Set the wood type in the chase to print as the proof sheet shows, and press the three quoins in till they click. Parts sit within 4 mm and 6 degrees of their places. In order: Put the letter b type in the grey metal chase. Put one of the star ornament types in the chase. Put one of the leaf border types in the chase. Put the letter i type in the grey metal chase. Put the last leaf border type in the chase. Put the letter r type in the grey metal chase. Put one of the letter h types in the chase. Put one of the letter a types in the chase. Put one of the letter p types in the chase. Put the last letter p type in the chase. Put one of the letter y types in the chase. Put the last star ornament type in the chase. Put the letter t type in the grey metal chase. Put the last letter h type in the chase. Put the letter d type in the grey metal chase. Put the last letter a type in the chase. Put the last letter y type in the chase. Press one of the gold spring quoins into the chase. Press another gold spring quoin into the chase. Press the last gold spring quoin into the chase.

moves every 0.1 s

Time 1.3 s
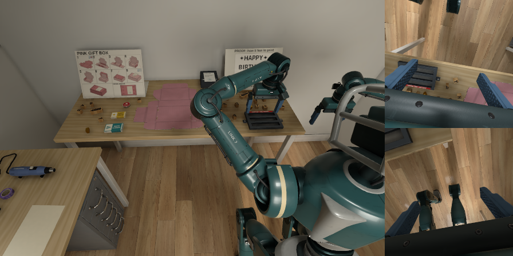C547 R650661407501600500600499501110e719617379 L574640405500600500400500500110e511599366

hold
B501501500
B503503500
B505506500
B508510501
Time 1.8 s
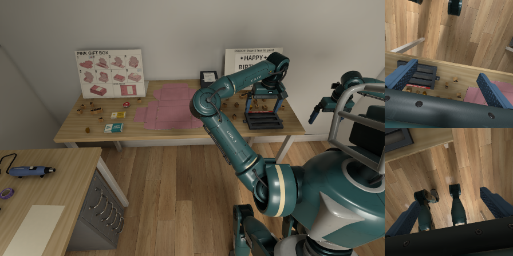C547 R649661408500600500600500501110e717617380 L573640406500600500400500500110e510599367

B511514501
B514517501
B517520500
B519522501
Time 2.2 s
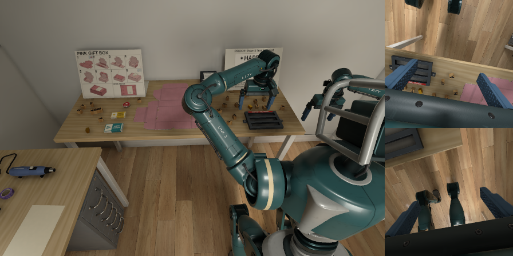C547 R642661414500600500600500501110e710617386 L566640411500600501400500500110e503599373

B521525501
B523528501
B525530501
B527532502
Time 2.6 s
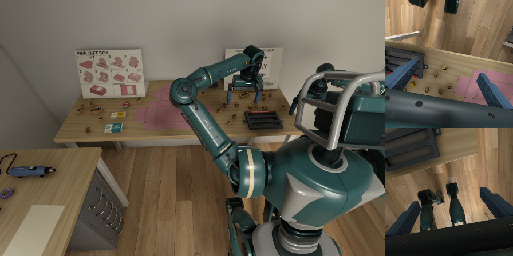C547 R632661422500600500600500501110e699617396 L556640419500600501400500500110e491599382

B529534502
B530536501
B531538501
B532539502
